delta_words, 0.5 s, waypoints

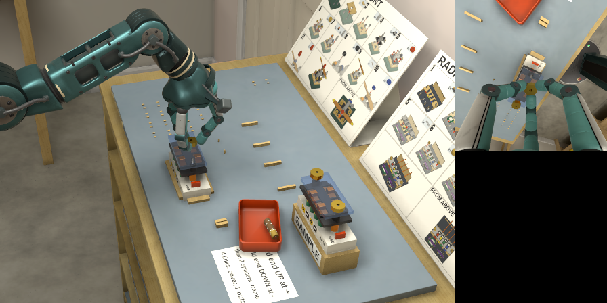R -54 763 1040, 0 100 0, -97 0 -23, 18, tips 0 -18 151, 15 9 151, -14 8 151. Base. Camera 1737, 1 61 80, 100 -2 0

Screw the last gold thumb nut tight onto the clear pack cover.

R right 2 down 11 near 3 tipaway 0 close 15t500507497i492494496m507495496 B500500500
